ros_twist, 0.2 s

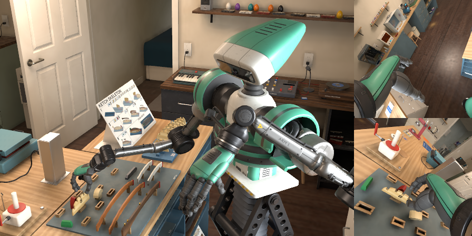R 530 -409 97, 8 -8 -99, 71 -70 12, 28, tips 15 25 125, 24 68 125, 7 68 126, -10 40 66, -22 39 60. L 370 335 486, -1 0 -100, -99 -16 1, 96, tips 15 12 123, 21 -106 124, 4 -106 125, -12 -107 122, -28 -104 102. Base. Camera 772 1052 1074, -38 -82 -42, -91 42 -1

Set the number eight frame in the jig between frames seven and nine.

right_twist: {linear: {x: 0.000, y: 0.000, z: -0.027}, angular: {x: 0.00, y: 0.00, z: 0.00}}
right_gripper: {position: 0.020}
right_thumb: {thumb_x: 0.000, thumb_y: 0.038, thumb_z: 0.000}
right_index: {index_x: 0.000, index_y: -0.025, index_z: 0.000}
right_middle: {middle_x: 0.000, middle_y: -0.029, middle_z: 0.000}
right_ring: {ring_x: 0.000, ring_y: 0.000, ring_z: 0.000}
right_little: {little_x: 0.000, little_y: 0.000, little_z: 0.000}
left_twist: {linear: {x: 0.000, y: 0.000, z: 0.000}, angular: {x: 0.00, y: 0.00, z: 0.00}}
left_gripper: {position: 0.096}
left_thumb: {thumb_x: 0.000, thumb_y: 0.000, thumb_z: 0.000}
left_index: {index_x: 0.000, index_y: 0.000, index_z: 0.000}
left_middle: {middle_x: 0.000, middle_y: 0.000, middle_z: 0.000}
left_ring: {ring_x: 0.000, ring_y: 0.000, ring_z: 0.000}
left_little: {little_x: 0.000, little_y: 0.000, little_z: 0.000}
cmd_vel: {linear: {x: 0.000, y: 0.000}, angular: {z: 0.00}}
